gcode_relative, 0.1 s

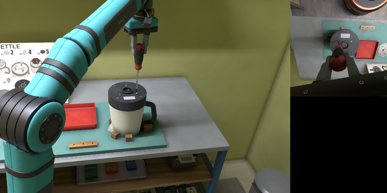R 350 -533 401, 0 0 -100, 14 99 0, 31. Base. Camera -412 10 811, 67 -51 -54, -57 -82 7

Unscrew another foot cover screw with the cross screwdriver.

G91 G1 X0.5 Y0.2 Z-0.4 A-0.1 B0.1 C-11.6 S21.7
